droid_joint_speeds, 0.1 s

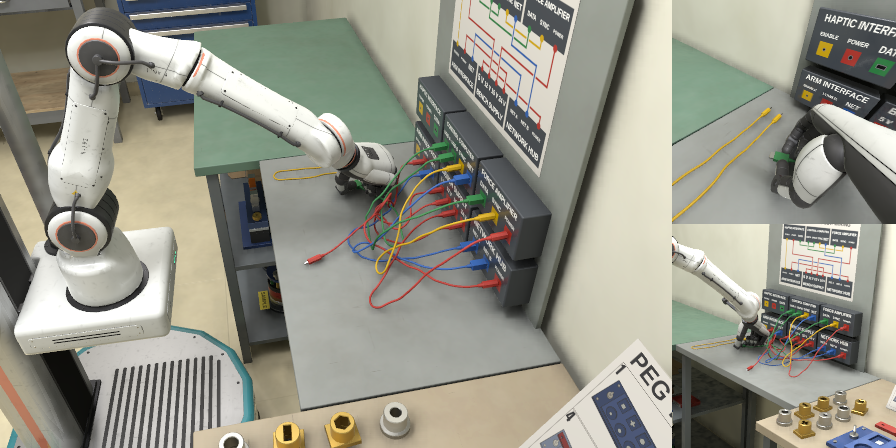R joints 1 15 111 47 41 -65, 635 148 -2, -11 38 -92, 95 30 0, 2, tips 25 49 154, 25 83 156, 9 61 105, -14 57 94, -30 55 85. Torso joints 320. Base. Camera 428 -953 775, 11 78 -62, 99 -16 -3

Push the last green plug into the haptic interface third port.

[0.00, 0.00, 0.00, 0.00, 0.00, 0.00, 1.00, 0.005, 0.045, -0.017, 0.006, -0.043, -0.017, 0.000, -0.005, -0.010, 0.000, 0.000, -0.012, 0.005, 0.001, -0.012, 0.000, 0.000, 0.000, 0.00]
